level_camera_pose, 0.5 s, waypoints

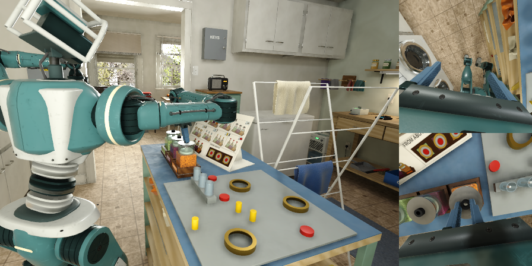R -53 302 1029, 19 98 7, 36 0 -93, 21. L -566 182 1074, 0 100 0, 97 0 -25, 110. Base. Camera 469, 1 25 97, 100 -3 0
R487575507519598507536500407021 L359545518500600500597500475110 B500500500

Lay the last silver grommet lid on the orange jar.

R487578507519598507536500407000
